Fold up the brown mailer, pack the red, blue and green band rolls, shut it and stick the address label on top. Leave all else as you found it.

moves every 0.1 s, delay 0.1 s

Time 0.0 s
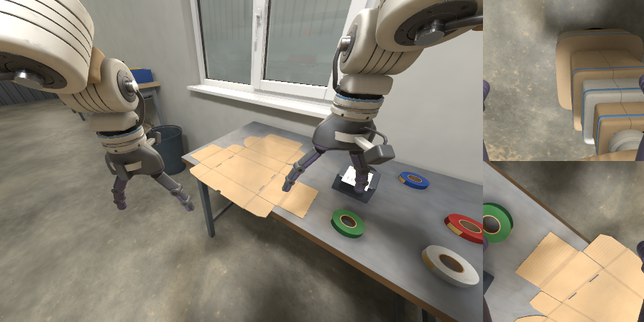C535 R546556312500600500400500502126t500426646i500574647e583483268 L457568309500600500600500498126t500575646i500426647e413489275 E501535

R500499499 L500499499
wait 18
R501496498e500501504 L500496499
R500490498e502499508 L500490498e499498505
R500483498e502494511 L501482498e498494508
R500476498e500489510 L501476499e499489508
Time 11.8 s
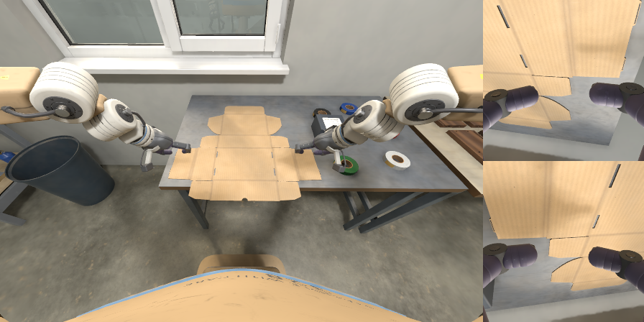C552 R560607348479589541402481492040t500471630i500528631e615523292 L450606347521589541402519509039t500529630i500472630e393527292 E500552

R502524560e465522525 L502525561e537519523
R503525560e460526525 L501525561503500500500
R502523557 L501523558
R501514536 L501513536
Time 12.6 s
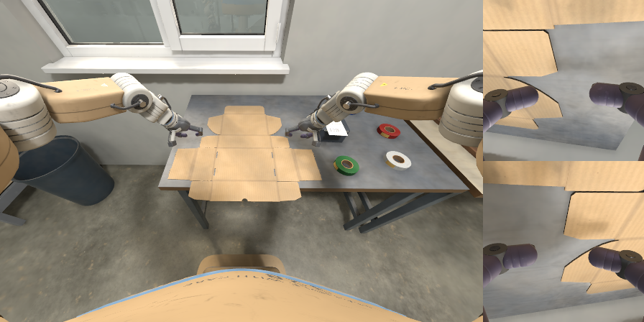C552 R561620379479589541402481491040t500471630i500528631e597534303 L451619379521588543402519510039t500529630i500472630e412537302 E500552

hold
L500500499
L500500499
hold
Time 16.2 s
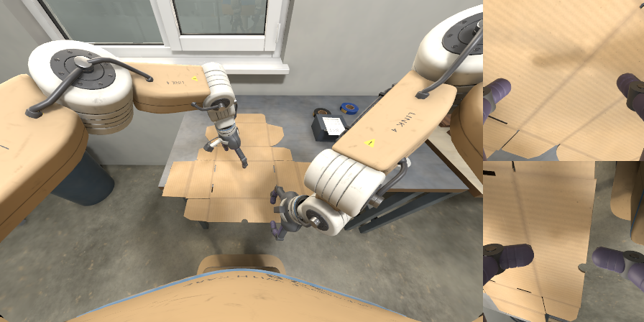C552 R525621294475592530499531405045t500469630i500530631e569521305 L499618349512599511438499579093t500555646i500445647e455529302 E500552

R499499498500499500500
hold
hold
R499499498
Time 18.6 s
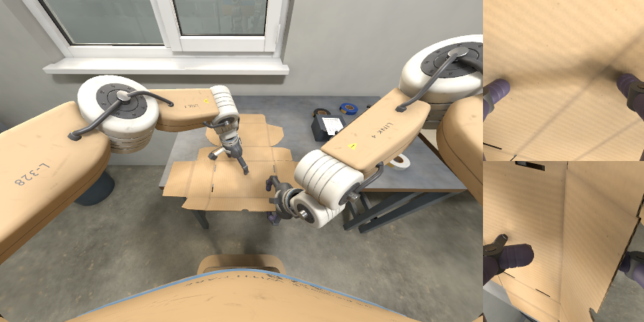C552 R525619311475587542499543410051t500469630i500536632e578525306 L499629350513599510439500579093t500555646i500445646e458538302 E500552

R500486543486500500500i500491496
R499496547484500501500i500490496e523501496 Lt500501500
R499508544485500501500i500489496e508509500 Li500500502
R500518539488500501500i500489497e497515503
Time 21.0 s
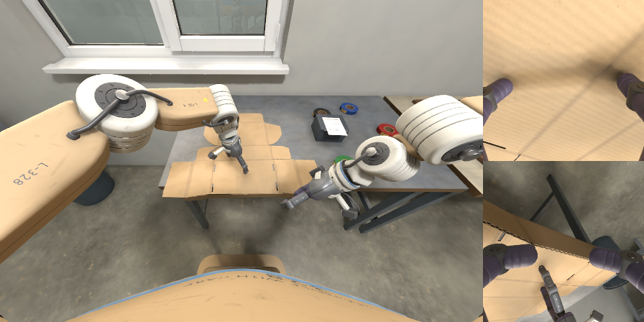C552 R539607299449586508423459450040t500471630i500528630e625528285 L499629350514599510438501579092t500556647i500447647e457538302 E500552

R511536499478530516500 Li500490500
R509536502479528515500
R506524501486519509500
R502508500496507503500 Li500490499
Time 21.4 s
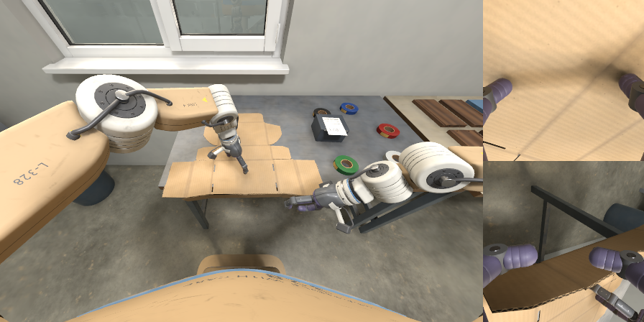C552 R543620299437577507423437493040t500471630i500528630e633540276 L498629350514599509439501579094t500557646i500446647e457538302 E500552

Lt500499500
Li500489499
hold
Lt500499501
R498498499
hold
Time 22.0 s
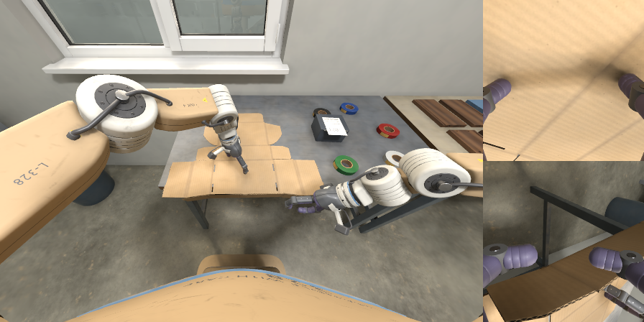C552 R543620299436576508423436495040t500471630i500528630e634542275 L498629350514599510438500579094t500556646i500446646e457538302 E500552

hold
Lt500499500i500489500
R499499499
hold
R501497510500499500500 Lt500499500
R503492530499498500500e492491512 L501509495
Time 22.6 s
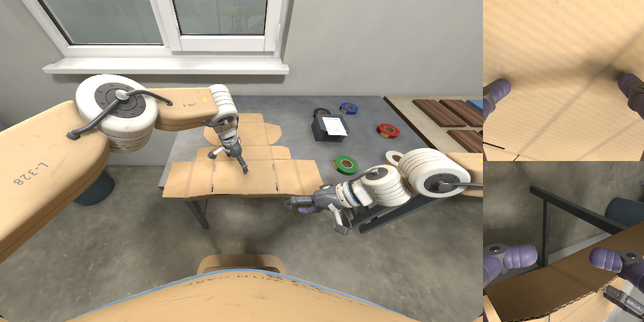C552 R543620300436576507423436494040t500471630i500528630e634542275 L498629350514599510438501579094t500556646i500446646e457538302 E500552

R502488544499498501500e486488520
R497487544 Lt500498501
R488489537501500498500 Li500489500
R476490532501500495500
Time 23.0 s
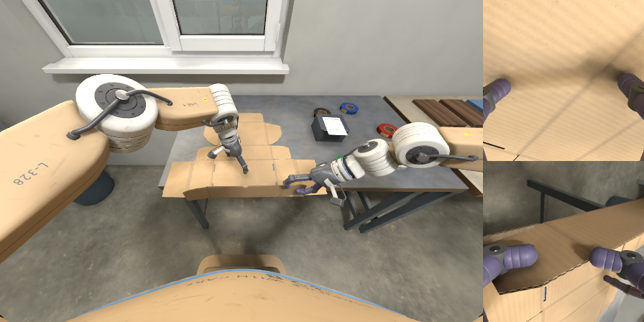C552 R542616318436576505423436494040t500471630i500528630e627538284 L498628350513599510438500579094t500556646i500445647e457538302 E500552

R465493524501501491500t500501500 Lt500498500
R454495517502501488500 Lt500499500
R451500504501501486500t500506501
R452503492502501487500t500508500e443487530 Lt500499500
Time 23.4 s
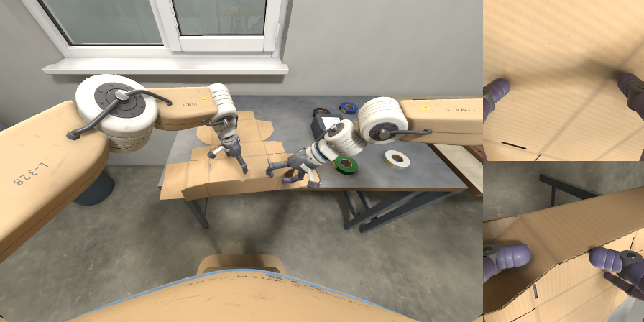C552 R530615324448585505415448495046t500466630i500528630e614534294 L498628351514599510439501579096t500556646i500443647e456538303 E500552

R462505484502500491500t500506499i500496499e455493521 Lt500497500i500494500
R473507479501499496500i500495500 L502509495t500491501i500508501
R485506483 Lt500485501i500522502
R496501492t500504498i500496499 Lt500477500i500534500
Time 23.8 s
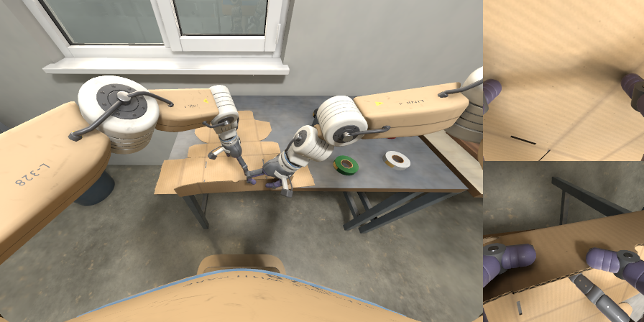C552 R518618318457590507410458495037t500470630i500524629e597532303 L499629350513599510439500579105t500559646i500437646e458538302 E500552

R501486499501500499500t500501500i500504501 Lt500472500i500542499
R503463504502500496500i500505502 Lt500475499i500538499
R511456515503501493500i500505502 Lt500486500i500526500
R523471531503501493500 Lt500499501i500509501
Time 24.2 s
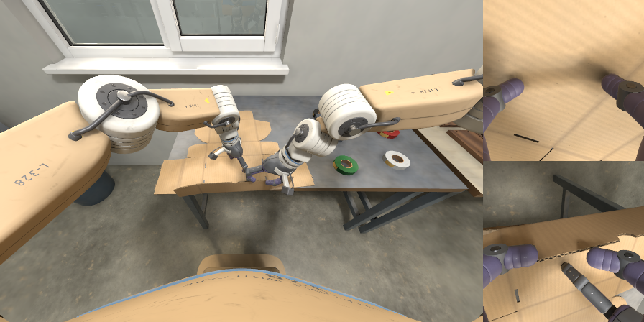C552 R519607320462592510408462494039t500472630i500527630e596524303 L499629350513599511439500579061t500539646i500461646e458538302 E500552

R533490544502501493500 Lt500506501i500500502
R538502549502501493500e502495498 Lt500509501i500496502
R539507550503501492500e498497500 Lt500511501i500492502
R538508549504501493500e494500502 Lt500512500i500490501
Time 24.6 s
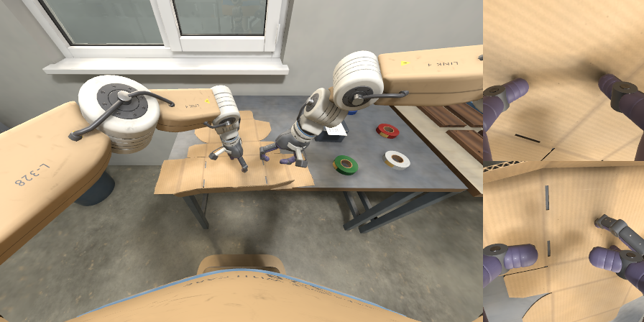C552 R534606339471595513404471495040t500472630i500528631e597521302 L499629350513599511439499579062t500540646i500461646e458538302 E500552

R538512548504501493500 Lt500512500i500489501
R536520546504501493500 Lt500510500i500489501
R532531542504501492500 Lt500508500i500489502
R525543535504501492500
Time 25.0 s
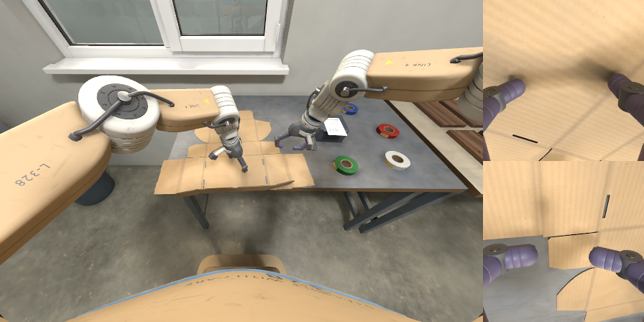C552 R549615358480596517402481495040t500472630i500528631e592526304 L499629350513599511439499579073t500548646i500459645e457538302 E500552

R516539523503501494500 Li500489502
R507522510 Lt500504500
Li500488502
hold
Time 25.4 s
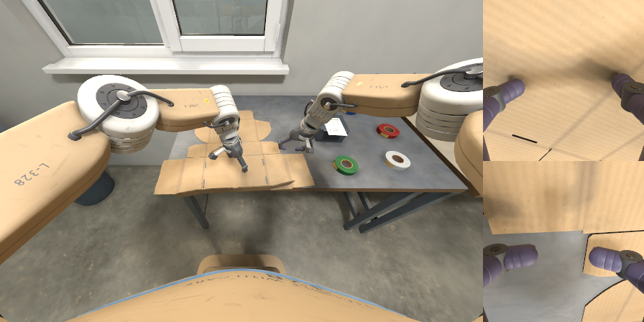C552 R554625365485597519401486495040t500472630i500528631e587533305 L499629350513599511439500579076t500551646i500458645e457538302 E500552

R499499499
hold
hold
R493506511506497503500
R487513521510494506500
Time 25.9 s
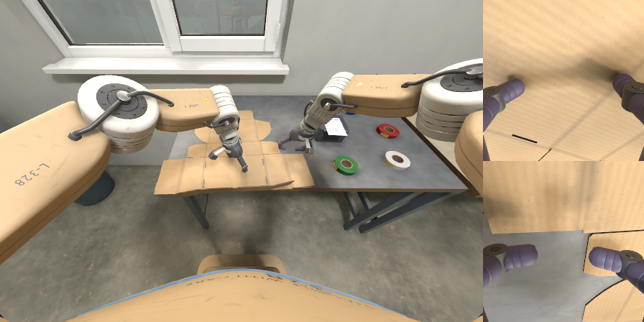C552 R553626366483596522401484493040t500472630i500528631e587534306 L499629350513599511439500579077t500552646i500458645e457538302 E500552

R490517515508495505500 Lt500503500
R495515503504498502500
R499509495 L498506495
R500503490 L498503495
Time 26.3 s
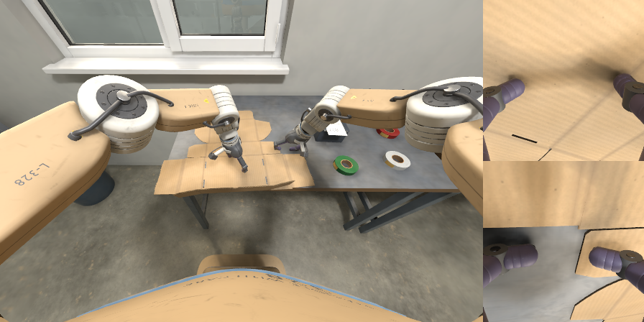C552 R550632370478594528403481488039t500472630i500528631e587540305 L499629350513599510439500579077t500552646i500458645e457538302 E500552

R503500485 L501503493
R505500482500501500500t500499501 L504503491501502501500t500501500i500486501
R510500481500503500500 L508503487501503501500i500483501
R513500480500503501500t500499502e519494495 L510504486501504501500i500481500
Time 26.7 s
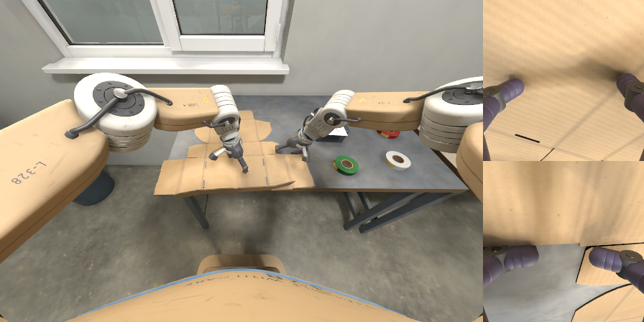C552 R553632364479593529402481489039t500472629i500528631e594538303 L500629348514599510440500580085t500555646i500454646e457537302 E500552

R514500480500504501500e519494494 L512504485501504501500i500483500
R514501481499504500500t500498502e518497492 L512504486501504501500i500485499
R512501483499503500500 L511504487501503502500i500488499
R509498487499502500500 L508502490501502502500i500493499
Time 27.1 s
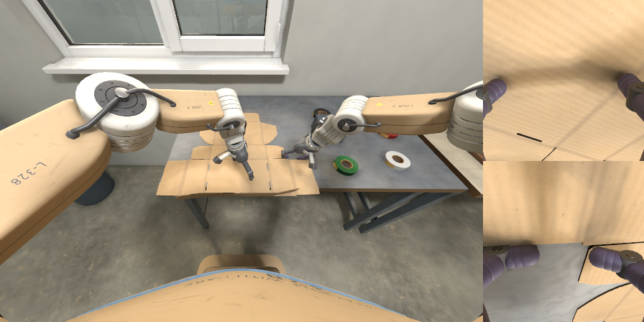C552 R558632358480593530402481493038t500473630i500528631e601536301 L505629344514599509444500583100t500556646i500440646e458537302 E500552

R504486495497502498500t500497501 L504495493i500497500
R498473505495502496500 L498489498i500501501
R485476514493501495500 L479490511501496500500i500506501
R477491517493501495500t500501499 L463498520501493501500i500508501
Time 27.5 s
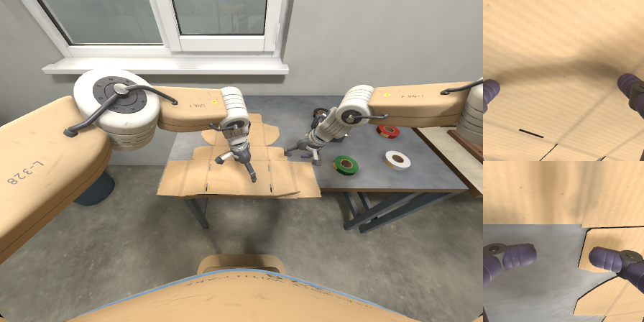C552 R557625359484596525401484497041t500470631i500528631e596531303 L503627344512599510443499582101t500555646i500438646e457535302 E500552

R481499511 L469508516i500507501
R492499504 L487514505i500505500
L499512498
L500512497i500504501
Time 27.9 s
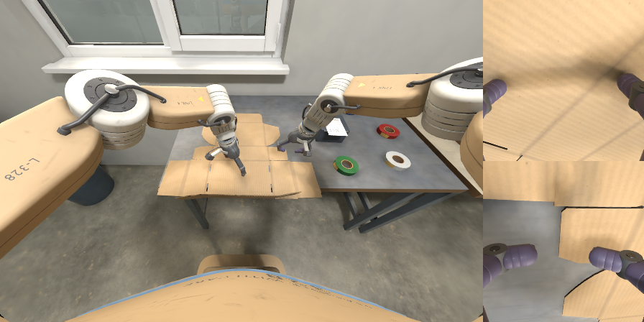C552 R553625362487597521401487498040t500471630i500528631e589532305 L496629349512599510440499580097t500556646i500442645e455537303 E500552

Li500504502
R499500500
Li500505503
Li500506503
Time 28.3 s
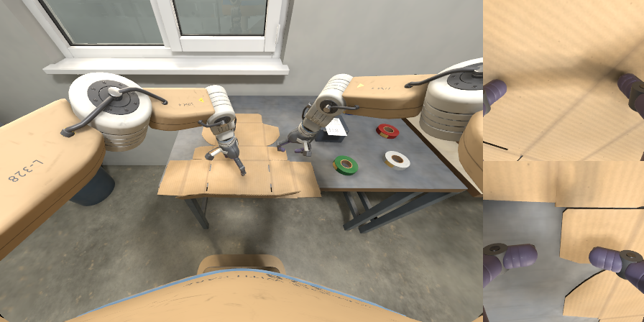C552 R553626363487597521401487498040t500471630i500528631e588533306 L496629350512599510440499580097t500555646i500442645e455537303 E500552

hold
Li500507504
R496505500 Li500508504
R491517502499501500500 Li500509504
R489521502
R492515501 Li500509503
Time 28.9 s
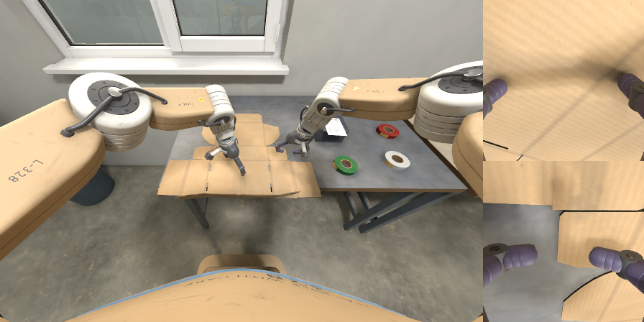C552 R551630363487597520401487499040t500471630i500528631e584537306 L496629349513599509440500580096t500556646i500443646e455537303 E500552

R494507500 Lt500499501i500510503
R493502499
R490501498500500501500 Li500511503
R488501499
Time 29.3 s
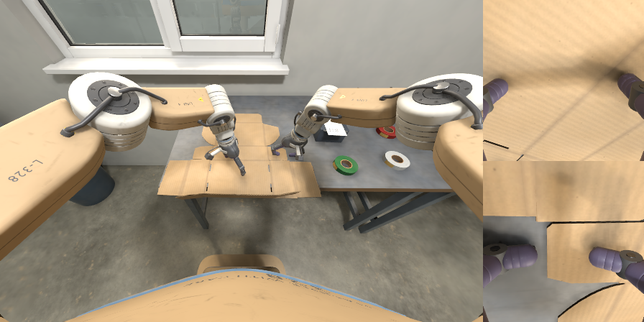C552 R548633364487597521401487499040t500471629i500528631e581539307 L496629349513599509440500580096t500556646i500443647e455537303 E500552

R490499499500499503500t500500501
R494495499500498506500 Li500512502
R497491499500498510500t500503501
R499488499500498513500
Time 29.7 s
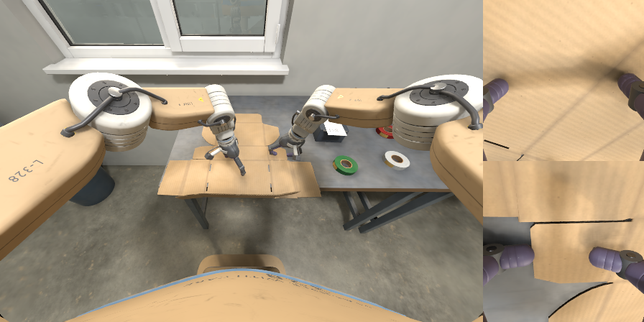C552 R546632364482596520402482498043t500468631i500528631e584539306 L496629349513599509440500580096t500556646i500443647e455537304 E500552

R499483499501497515500t500505500 Li500512502
R497480499501496517500t500506499 Lt500498500i500513502
R493475499501496517500 Lt500497500
R488471500501496515500t500506498
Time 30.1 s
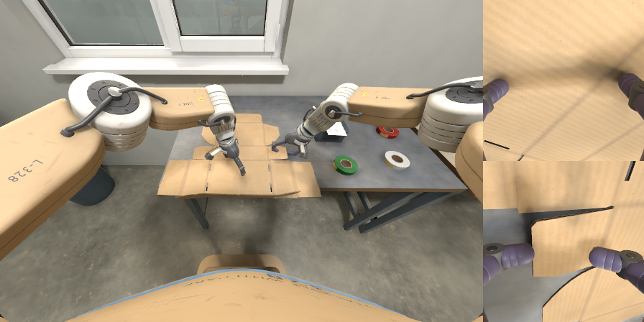C552 R546626363462590520408462494042t500469632i500528631e596538304 L496629349513599509440500580096t500557646i500444646e454537304 E500552

R479470500500497511500t500507498e505491499 Li500513503
R470474500e492490502 Lt500496501i500514503
R463480499e483492505
R460488499e478497506 Lt500496501
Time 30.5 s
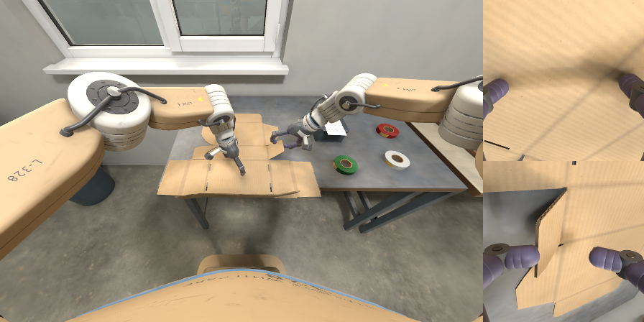C552 R537614364451585519413452491035t500476628i500528631e595534304 L496629349513599509440500580096t500556646i500443646e454537304 E500552

R460498499500500499500t500498503e472502507 Lt500496501i500515503
R461508498500501497500t500496504e466505508
R464514500501502494500t500495503 Li500516503
R467523499500502490500
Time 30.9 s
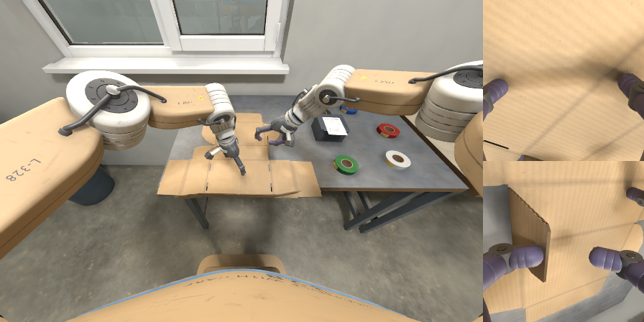C552 R524614364453586519412453492036t500475630i500528631e586534306 L496629349513599509440500580096t500556646i500443646e455537303 E500552

R473527500500502490500t500497501
R479526500500502492500 Lt500496501i500517503
R489504499500501497500t500491504i500511509
R496464498500500502500t500484511i500513512 Lt500495500i500518502
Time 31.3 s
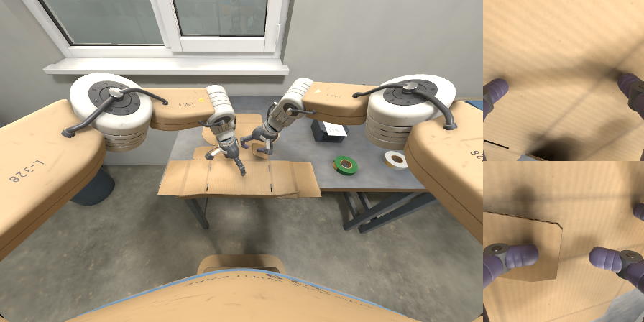C552 R513626364465592519406466495040t500471631i500528631e566540307 L496629349513599509440500580096t500556646i500443646e455538303 E500552

R506439490499500506500t500483510
R514437474498499507500t500491506e552458496 Li500519502
R522450457497498507500t500500502e564467490
R528468443497498507500t500504500 Lt500494501i500519502
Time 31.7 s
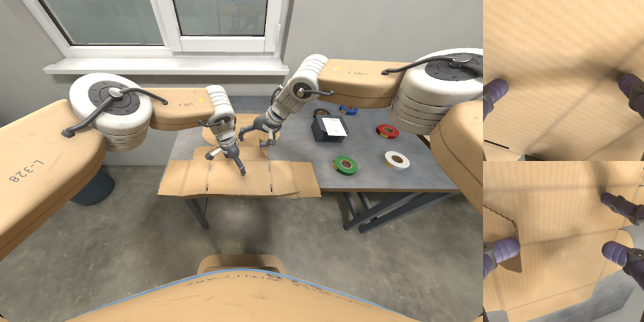C552 R515607359459590518409460495070t500454642i500541642e579528306 L496629349513599509440501580096t500556646i500443646e455538303 E500552

R531482436497498507500t500504499 Li500519502
R533488432496498508500t500501499 Li500520502
R530491432496498508500 Lt500493501
R525494430496499507500e553505465
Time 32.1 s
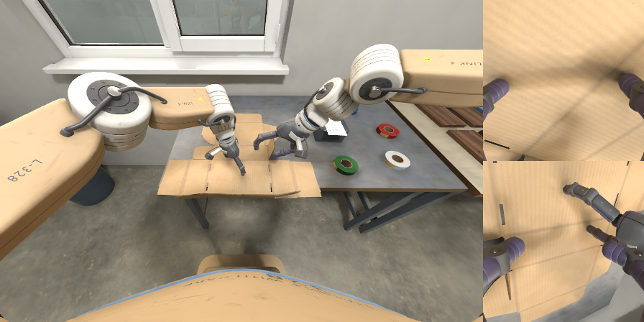C552 R527597335450586515413451494066t500459642i500541643e607524298 L496629349513599509440501580096t500557646i500444646e454537303 E500552

R520502430496499507500e544510465 Lt500492501i500520502
R515515436497498507500e539519467
R512533454497498507500e528532474
R509553478496498507500e516542483 Lt500492501i500521502
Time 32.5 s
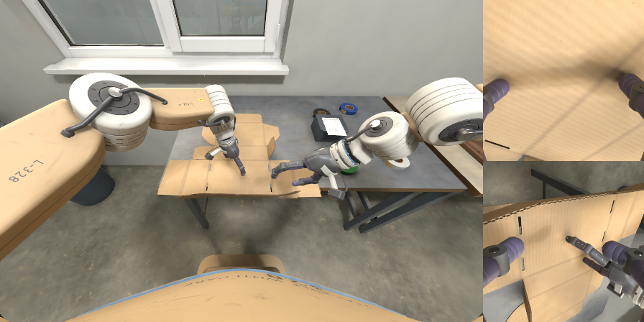C552 R535598308442581512419442495066t500458642i500541643e626529284 L496629350513599509440501580096t500556646i500444646e454537304 E500552

R505550497497498506500e507535491 Lt500491501
R503530501
hold
hold
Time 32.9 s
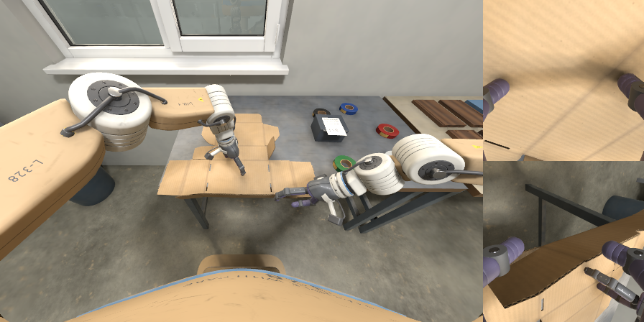C552 R538616303436576507424436495066t500458642i500541643e631542279 L496629349513599509440500580095t500556646i500444646e454537304 E500552

Li500522502
R500497508
R500493524
R497491535 Lt500491501
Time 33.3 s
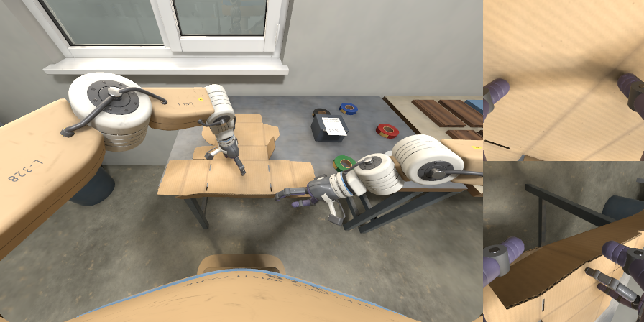C552 R538615305436576507423436496066t500458642i500541643e630541281 L496629350513599509440500580095t500556646i500444646e454538304 E500552

R493490536 Li500523502
R486491533500501498500
R476492529501501495500
R465495523501501491500t500501500e458488535
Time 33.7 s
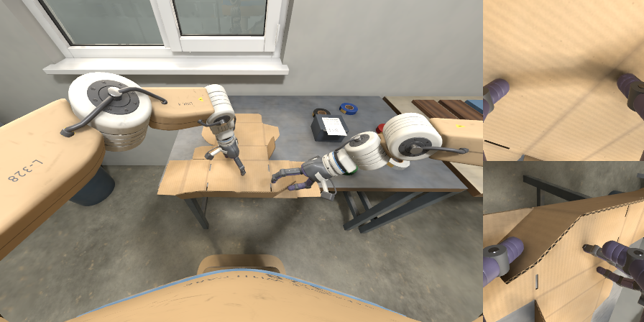C552 R536612318436577507423436496067t500457642i500541643e625539286 L496629350513599509440500580094t500555646i500444646e454537304 E500552

R456498514500501487500t500502500e444482538 Li500524502
R453502502500502485500
R456504490501502486500 Lt500492501
R466507482501501490500t500503500
